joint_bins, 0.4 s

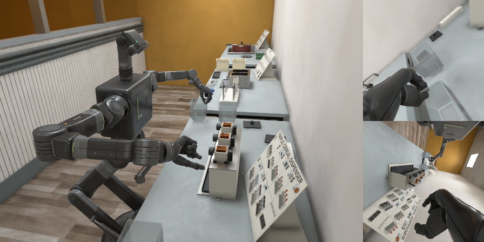R joints 47 98 -43 99 159 -59 -146, 437 -398 343, 82 28 -51, -32 95 1, 29, tips 15 17 124, 15 78 126, 6 44 74, -10 40 65, -22 39 59. L joints 116 114 -113 77 106 -57 -43, 268 700 150, 0 -1 -100, -100 1 0, 0, tips 15 -42 124, 23 -54 125, 6 -53 125, -10 -40 60, -21 -39 55. Torso joints 262. Base. Camera 592 -1166 831, -24 88 -40, 97 25 -4

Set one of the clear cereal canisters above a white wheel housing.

128 128 128 128 128 128 128 77 128 128 128 128 128 128 128 128 128 128 128 128 128 128 128 124 129 162 143 112 102 151 0 128 128 128 128 128 128 128 128 128 128 127 125 128 128 127 128 128 128 128
